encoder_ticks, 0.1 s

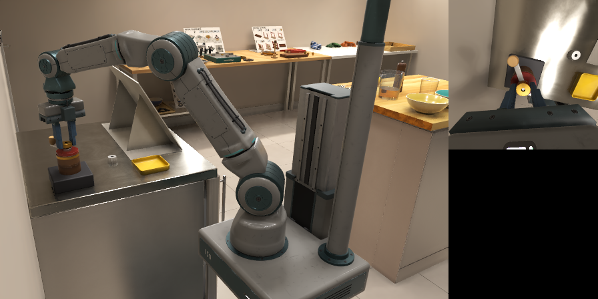R joints 43 30 -12 75 6 75 20, 425 -442 131, 1 -1 -100, -97 -26 0, 29. Torso joints 446. Base. Camera 613 666 552, -51 -77 -38, -84 54 3
2539,2394,1915,2897,2118,2902,2278,29,446,0,0,2048

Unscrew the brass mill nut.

2577,2389,1978,2898,2080,2901,1980,0,446,0,0,2048
